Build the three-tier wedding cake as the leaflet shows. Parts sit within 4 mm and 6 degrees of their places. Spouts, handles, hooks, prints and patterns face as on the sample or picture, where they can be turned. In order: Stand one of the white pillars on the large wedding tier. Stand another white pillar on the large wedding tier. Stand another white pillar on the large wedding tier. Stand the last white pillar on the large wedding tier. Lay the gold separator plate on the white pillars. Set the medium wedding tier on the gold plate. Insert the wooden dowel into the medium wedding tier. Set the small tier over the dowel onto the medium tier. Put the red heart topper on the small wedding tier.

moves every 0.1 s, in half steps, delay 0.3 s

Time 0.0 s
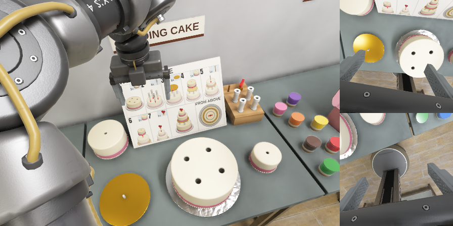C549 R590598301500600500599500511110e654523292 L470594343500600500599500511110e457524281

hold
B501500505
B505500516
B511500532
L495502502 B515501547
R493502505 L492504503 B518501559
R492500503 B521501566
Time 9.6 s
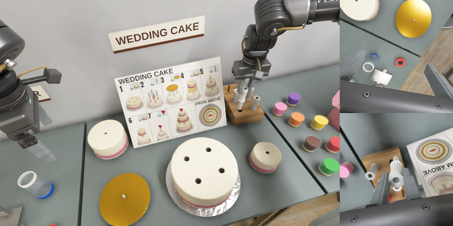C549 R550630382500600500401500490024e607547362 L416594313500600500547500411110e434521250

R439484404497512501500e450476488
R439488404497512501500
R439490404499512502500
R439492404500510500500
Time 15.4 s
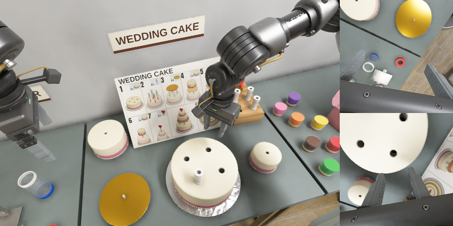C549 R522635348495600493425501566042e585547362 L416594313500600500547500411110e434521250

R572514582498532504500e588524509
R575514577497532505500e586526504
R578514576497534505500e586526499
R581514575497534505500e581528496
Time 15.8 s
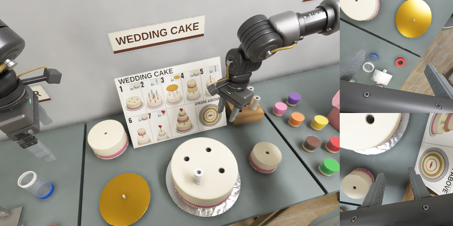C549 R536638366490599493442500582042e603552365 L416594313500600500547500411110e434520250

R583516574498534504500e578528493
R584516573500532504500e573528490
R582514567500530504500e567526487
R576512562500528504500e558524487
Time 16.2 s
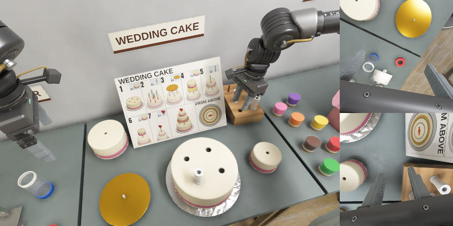C549 R553641381485599493463501593042e620558364 L416594313500600500547500411110e434521250

R561510547499524502500e541518490
R543506534499516502500e529512492
R523504516502508501500
hold
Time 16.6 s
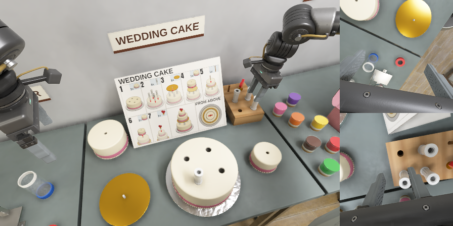C549 R569644394481598496484501599042e632563362 L416594313500600500547500411110e434521250

hold
hold
hold
R500510500
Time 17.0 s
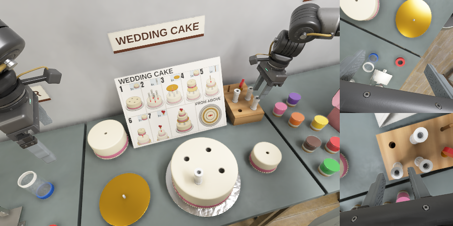C549 R571644395480598497485500599042e634564361 L416594313500600500547500411110e434521250

R498520499
R498534499
R500542500
R500540500
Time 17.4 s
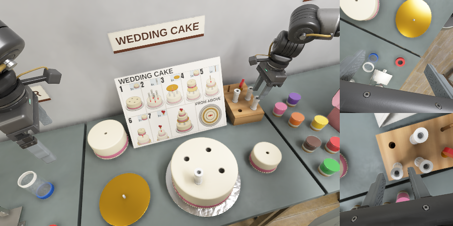C549 R571647395480598497485500599042e634565361 L416594313500600500547500411110e434521250

R500530500
R501516498
hold
R500500500
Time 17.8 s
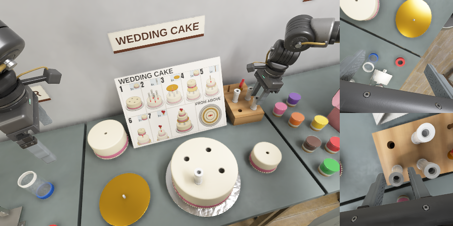C549 R571654395480598497485500599042e633569362 L416594313500600500547500411110e434521250

R500500500500500500460
R500500500500500500460
R500500500500500500460
R500500500500500500468
hold
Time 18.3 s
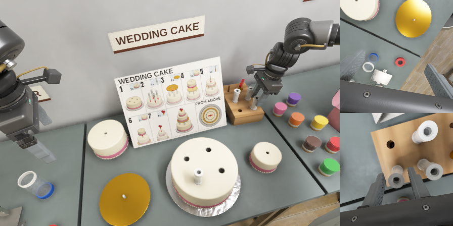C549 R571655395480598497485500599039e633569362 L416594313500600500547500411110e434521250

hold
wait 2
R498482499
R498462499
R500440500
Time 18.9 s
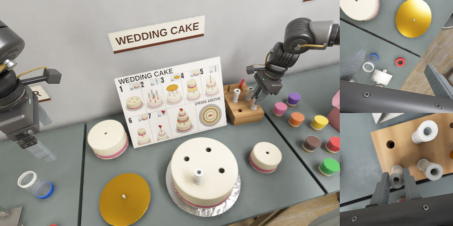C549 R571655395480598497485500599024e633569362 L416594313500600500547500411110e434521250

R497428496e499458488
R481426481e491456491
R460436464
R438452446
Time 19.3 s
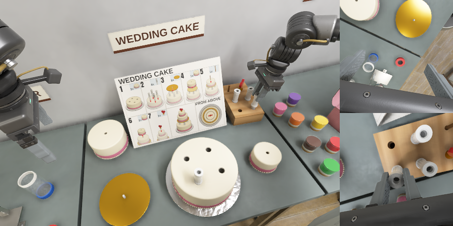C549 R571644395480598497486500599024e634564361 L416594313500600500547500411110e434521250

R424464434
R419474427
R417476426497500501500e447472507
R417480426e441470506
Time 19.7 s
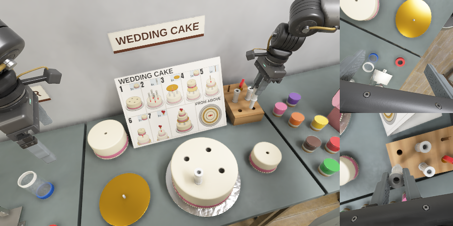C549 R560634386481598498486499599024e629557361 L416594313500600500547500411110e434520250

R417480426e435472505
R418482424e428474504
R417484426e423474501
R417486426
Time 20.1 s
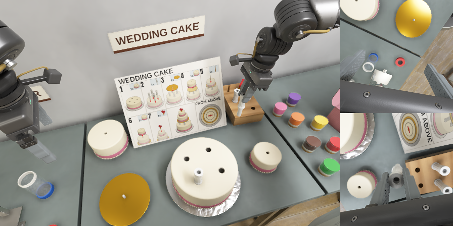C549 R543629371481598497486500599024e617552362 L416594313500600500547500411110e434521250

R415486425
R415486425
R415486425e404476485
R417490426500500500500e405476478
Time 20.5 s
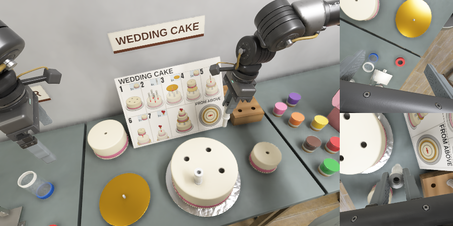C549 R528627358481598497486500599024e600547362 L416594313500600500547500411110e434521250

R417492426
R419498429
R426502435
R444512451
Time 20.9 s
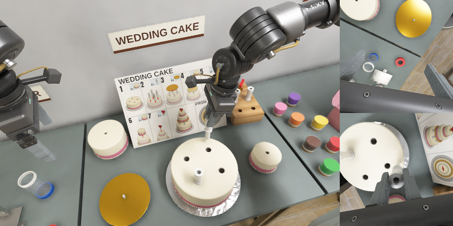C549 R510624342481598497486500599024e580542359 L416594313500600500546500411110e434521250

R466518469
R485514486
hold
hold
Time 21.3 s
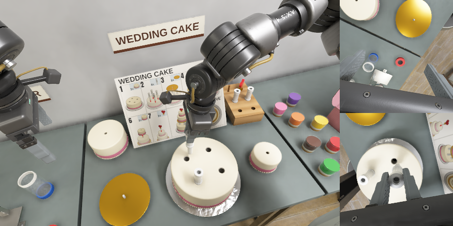C549 R496626330481598497486500599024e566543355 L415594313500600500547500411110e434521250

hold
hold
R503508499
R504518500
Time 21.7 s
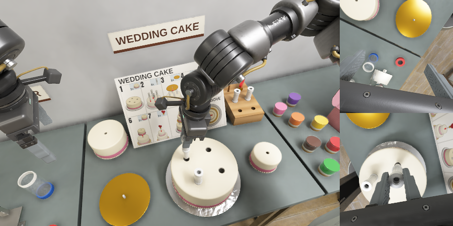C549 R495627330480598497486500599024e565544355 L416594313500600500546500411110e434521250

R503526499e495510504
R500530500
R500540500
R503548499
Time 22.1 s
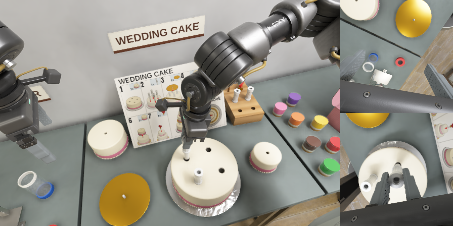C549 R496629330480598497486500599024e564545356 L416594313500600500547500411110e434521250

R503550499
R500548500
R500540500
R500532500
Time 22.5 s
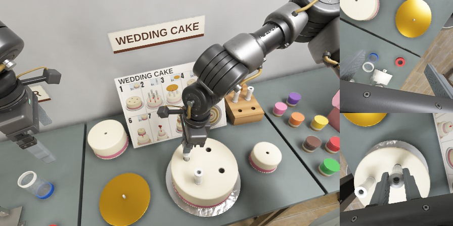C549 R496638329480598497486500599024e562550358 L416594313500600500547500411110e434520250

R500520500
R500520500
hold
hold
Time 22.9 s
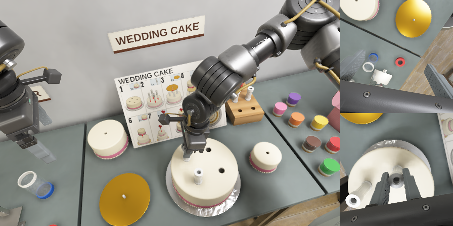C549 R495642329480598498486499599024e561553358 L416594313500600500547500411110e434520250

hold
R500510500498500499518
R501502498
R501500498
hold
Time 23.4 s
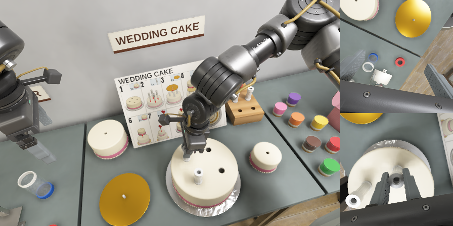C549 R495642329480598498486500599024e561553358 L416594313500600500546500411110e434521250

hold
hold
hold
hold
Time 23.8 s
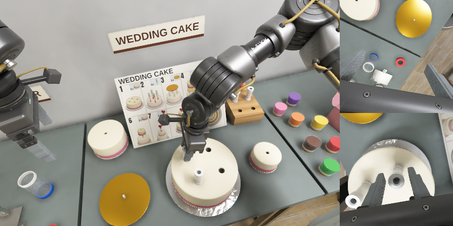C549 R496642329480598497486500599042e561553358 L416594313500600500547500411110e434521250

hold
hold
hold
R500482500e504482493
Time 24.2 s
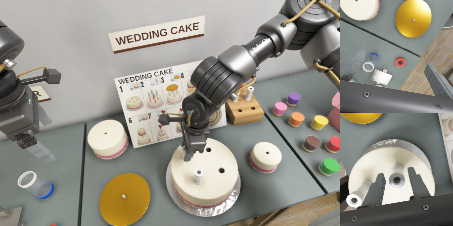C549 R495642329480598497486500599042e561553358 L416594313500600500547500411110e434520250

R503464504
R516452522
R533452544501500498500
R550466569
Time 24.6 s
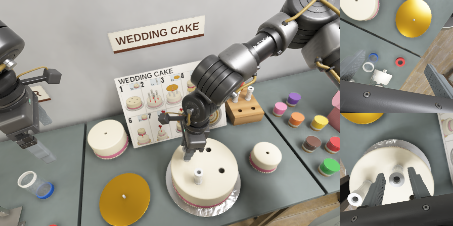C549 R496639330480598497486500599042e562550357 L416594313500600500547500411110e434521250

R561484583500500496500
R566496590e578500520
R566500590502500496500
R567504588502500496500
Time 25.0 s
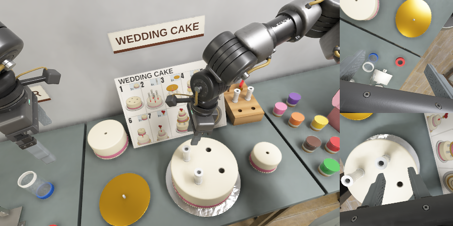C549 R505631341482598497486500599042e575547360 L416594313500600500547500411110e434521250

R565504588
R566506590500500496500
R566506590e554506505
R564508589502500496500
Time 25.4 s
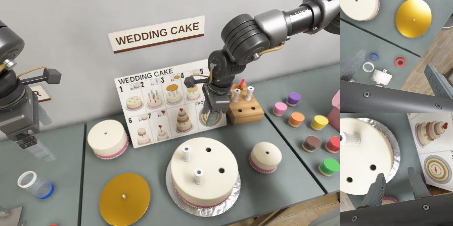C549 R518632360484599497486500599042e590549363 L416594313500600500547500411110e434520250

R564508589
R566510590502502496500
R567514588502502496500
R565518588502500496500e521510502
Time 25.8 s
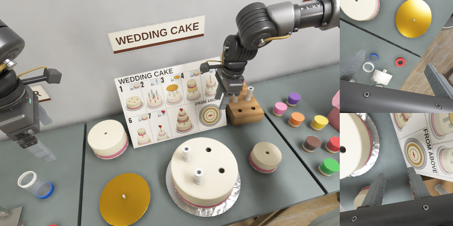C549 R534634380486599497485500599042e601551364 L416594313500600500547500411110e434520250

R563520588502500496500
R560524585502500496500
R555532573502500496500
R539536551502500496500
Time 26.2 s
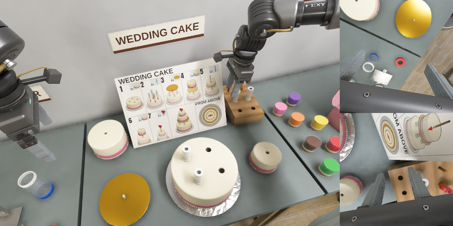C549 R545637396488599498486501599042e606554365 L416594313500600500546500411110e434521250

R522534532
R507522513
R501508503
hold
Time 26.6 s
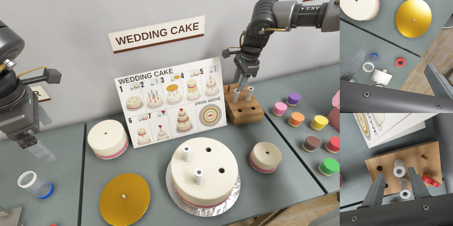C549 R554644407490599498486501599042e605558367 L416594313500600500547500411110e434521250

hold
hold
R500518496
R501538494
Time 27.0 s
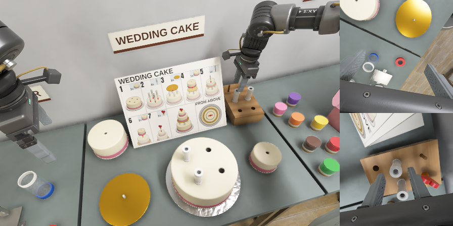C549 R554645408490599498486500599042e605559367 L416594313500600500547500411110e434521250

R502550496e505540512
R500546500e503540511
R500530500e501526507
Re501510503
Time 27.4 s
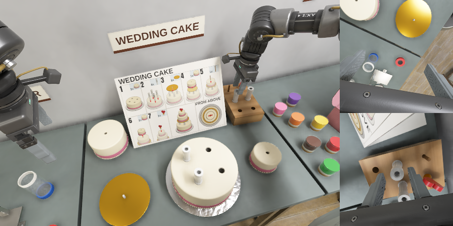C549 R554652407490599498486500599042e606563368 L416594313500600500547500411110e434521250

hold
R501498498500500500460
R500500500500500500460
R502500501500500500460
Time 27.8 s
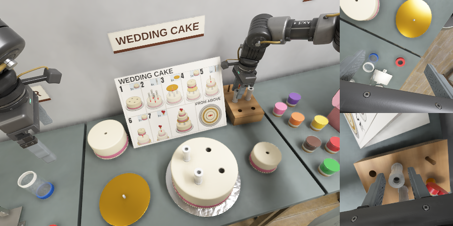C549 R554655407490599498486500599042e606567369 L416594313500600500547500411110e434521250

R500500500500500500465
hold
hold
hold
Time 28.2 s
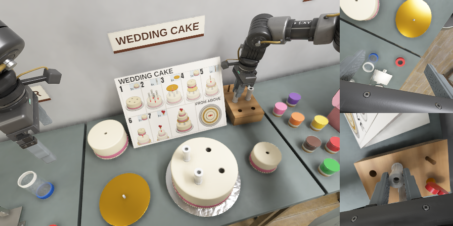C549 R554655407490599498486500599024e606567369 L416594313500600500547500411110e434521250

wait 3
R500480500
R500460500
R500436500
R499426493500498500500
R490426470500490500500
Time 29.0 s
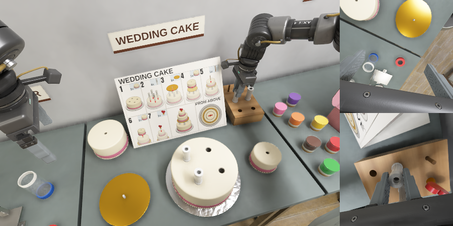C549 R554652407490599498486500599024e607565369 L416594313500600500547500411110e434521250

R481436441500480500500
R472452414500474500500
R465464397500472500500e509458482
R463472389498474499500e499452479
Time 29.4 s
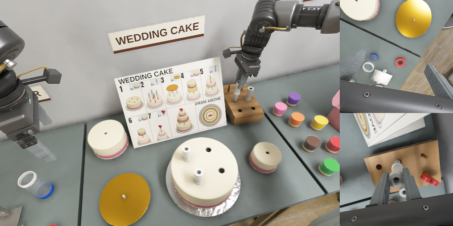C549 R553638403490599498481500598024e608557366 L416594313500600500547500411110e434521250

R464476387498474499500
R463480384498474499500
R462482386498474499500
R462482386497474501500
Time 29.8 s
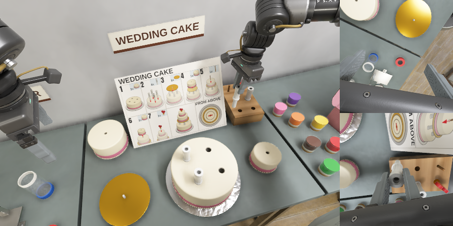C549 R545630380491600497461499592024e609549363 L416594313500600500547500411110e434521250

R461482388497474501500e465472489
R462484386498474499500e457470487
R462486386498474499500e449470485
R462488386497472501500
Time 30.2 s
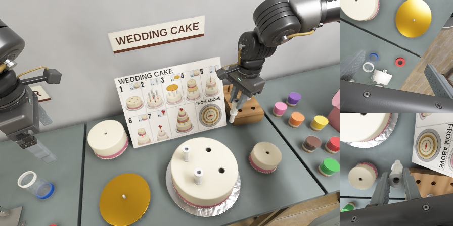C549 R538627361491600495447500585024e604544361 L416594313500600500547500411110e434521250

R462490386497472501500
R465496390498472499500e425488488
R465504397500474500500e421492487
R473514421500478500500e434498489
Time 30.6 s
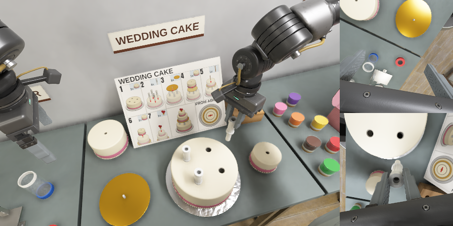C549 R530624335493600493431500572024e593538358 L416594313500600500547500411110e434521250

R484520449497484501500e454504492
R492514476497490501500e476506499
R499506493
hold
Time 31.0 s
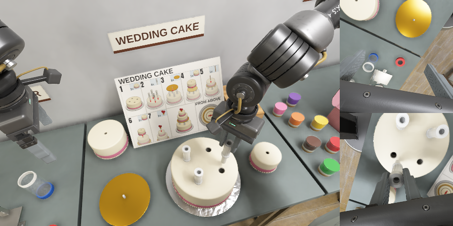C549 R524625320494600493421500561024e580538355 L415594313500600500547500411110e434521250

hold
hold
R498508499
R498518499
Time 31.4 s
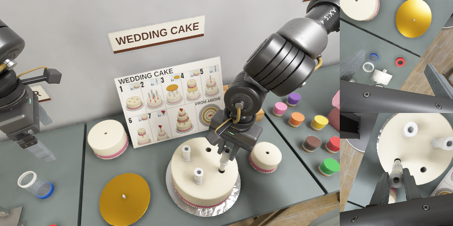C549 R524627318494599492419500559024e579538356 L416594313500600500546500411110e434520250

R501528498
R501532498
R500538500
R498548499
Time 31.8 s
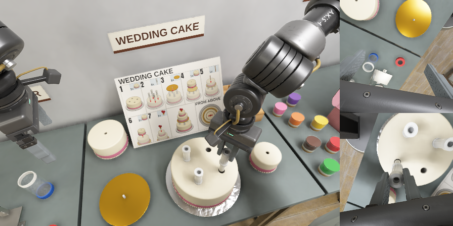C549 R523629318494599492419500559024e577540357 L416594313500600500547500411110e434520250

R497552501
R497548501
R498538499
R498530499
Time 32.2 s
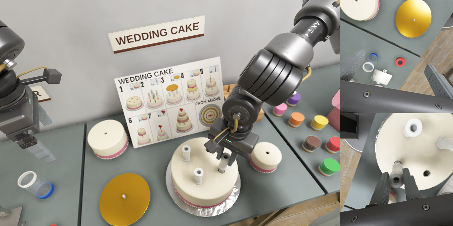C549 R524637318494600492419500559024e573546359 L416594313500600500547500411110e434520250

R498522499
hold
hold
hold
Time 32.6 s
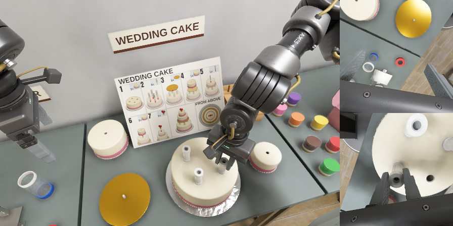C549 R523642318494600492419500559024e571549360 L416594313500600500546500411110e433520250

hold
R498512499500500500518
R498502499
R498500499
hold
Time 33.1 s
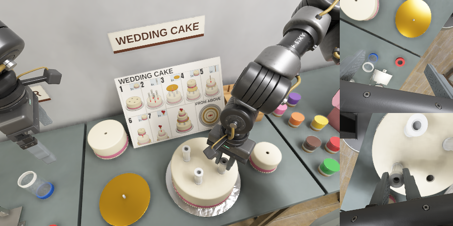C549 R523642318494600492419500559024e571549360 L416594313500600500546500411110e434521250

hold
hold
hold
hold
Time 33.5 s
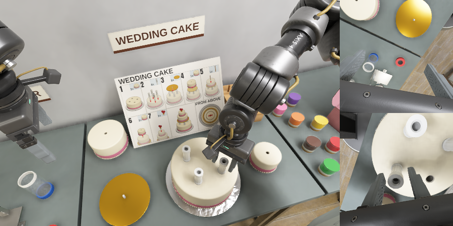C549 R523642318494600492419500559042e571549360 L416594313500600500547500411110e434521250

hold
R500482500e510480494 L505518498500500500495
R503464504 L513538496501500498483
R512454524499508502500 L522564491e446538488
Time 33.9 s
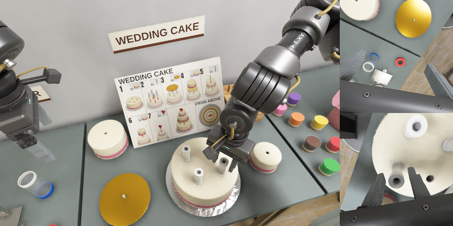C549 R523642318494600492419500559042e571549360 L416594313500600500547500411110e434520250

R525458551495514504500 L530584490504500497485e432554488
R538474580494518504500 L534602491502500496500
R545494595494520504500 L537606494502500496487
R549506602495520504500 L539606493502500496500
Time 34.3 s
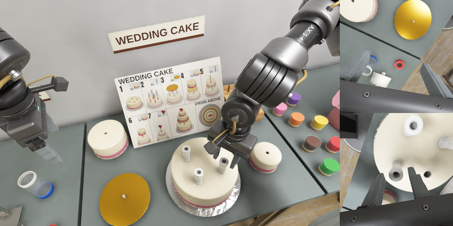C549 R526634322493599491422500563042e581544360 L420606312501600501546500411081e424527248

R549510602495518504500 L539608491503500495488e448576509
R548512599497518505500 L538606488503500495500e455576513
R545514600498518504500 L535608489503500495487e467570517
R547516601498518504500 L537608490e476564521
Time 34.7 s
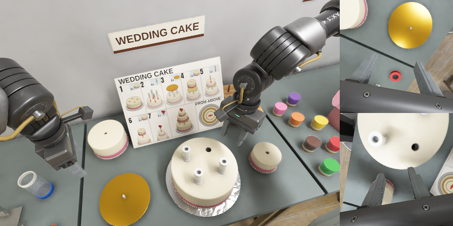C549 R534633340489599489430500571042e603550364 L426625310503600502547500411060e414540249

R551516603497518505500 L537608490502500496489e479566523
R550516604497518505500 L537604490502500496500e485566526
R548516603497518505500 L535598489502500496494e489564526
R545516600498518504500 L526574493502500496500e493550519
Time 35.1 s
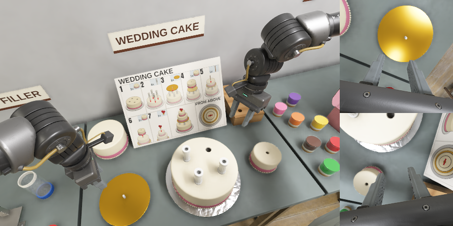C549 R544636360484598488439500579042e618557364 L434647308506600503547500412035e409554254

R545516600498518504500 L517552493e493536510
R545516600500518504500 L508526497e497518505
R549516602500520504500
R548516599500518504500e498510504 L502500501
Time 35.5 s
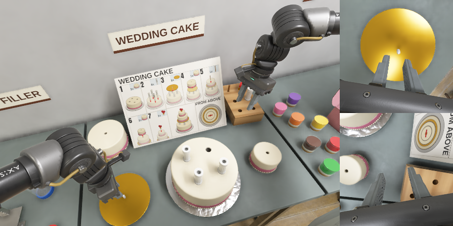C549 R554640381479597487450501587042e625562364 L440665306509600504547499412025e407565258

R541512591500516504500
R530510572500512504500
R519506550499508502500
R509502527
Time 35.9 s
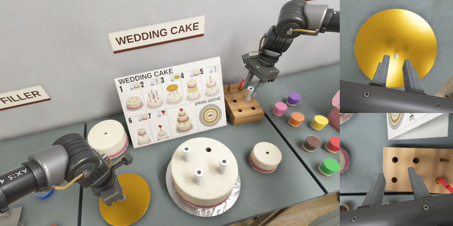C549 R565643403474596489463500593042e625565365 L441667306509600504547500412025e407565258

R503500508502502501500
hold
hold
hold
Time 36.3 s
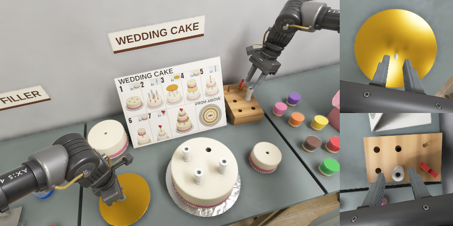C549 R568644410472595489466500594042e623566366 L441667306509600504547500412025e407565258

R500510500
R500522500
R501536498
R501542498
